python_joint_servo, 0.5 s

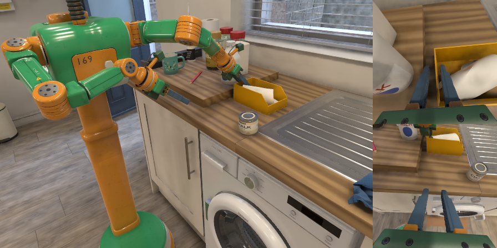R joints 68 -1 -85 104 -124 52 18, 260 219 108, 2 76 -65, 100 -4 0, 28. L joints 98 11 118 110 139 28 -66, 218 563 55, 0 69 -73, 100 -1 -1, 22. Torso joints 859. Camera 917 -198 457, -73 47 -50, 57 82 -7
right.servo_j([1.195, -0.013, -1.484, 1.817, -2.158, 0.902, 0.313])
right.gripper.move(0.028)
left.servo_j([1.710, 0.186, 2.065, 1.917, 2.432, 0.483, -1.157])
left.gripper.move(0.022)
torso.move(0.859)

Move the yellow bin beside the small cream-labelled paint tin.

right.servo_j([1.188, -0.010, -1.490, 1.817, -2.165, 0.897, 0.312])
left.servo_j([1.744, 0.173, 2.046, 1.954, 2.425, 0.504, -1.189])
left.gripper.move(0.000)
torso.move(0.862)
